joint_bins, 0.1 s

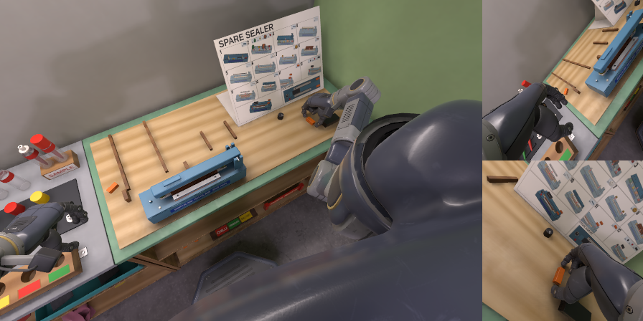R joints 53 33 4 60 32 -78 -68, 443 -547 24, 0 0 -100, 99 14 0, 30, tips 15 16 124, 15 77 125, 6 43 74, -10 40 66, -21 39 60. L joints 92 68 -101 132 54 -61 21, 362 223 186, 0 0 -100, -93 38 0, 38, tips 15 -21 124, 24 -74 125, 6 -73 125, -10 -40 66, -21 -39 59. Torso joints 618. Base. Head -30 60. Camera 90 -34 682, 43 -25 -87, -50 -87 0

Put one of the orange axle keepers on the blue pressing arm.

128 128 128 128 128 128 128 67 128 131 128 128 124 128 128 128 128 128 128 128 128 128 128 128 128 128 128 128 128 128 100 128 128 128 128 128 128 128 128 128 128 128 128 128 128 128 128 128 128 128 128 128
